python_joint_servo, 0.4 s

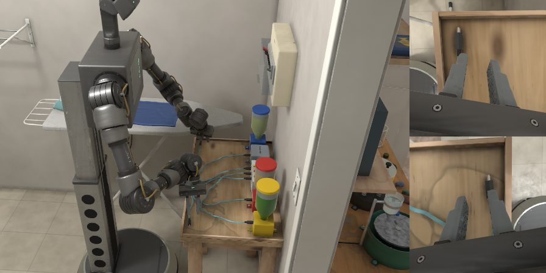R joints 16 31 -60 110 25 -115 112, 378 -286 53, 6 -47 -88, -99 -14 0, 27. L joints 26 26 -71 105 34 -115 102, 419 233 61, 14 45 -88, 95 -30 0, 27. Torso joints 940. Base. Camera 421 -1563 1298, 0 83 -56, 100 1 2
right.servo_j([0.280, 0.539, -1.047, 1.916, 0.438, -2.007, 1.952])
right.gripper.move(0.027)
left.servo_j([0.451, 0.450, -1.240, 1.828, 0.587, -2.008, 1.782])
left.gripper.move(0.027)
torso.move(0.940)
base.move(0.000, 0.000, 0.000)

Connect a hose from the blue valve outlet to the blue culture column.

right.servo_j([0.205, 0.492, -0.911, 1.897, 0.285, -2.008, 2.064])
left.servo_j([0.331, 0.445, -1.059, 1.809, 0.418, -2.009, 1.970])
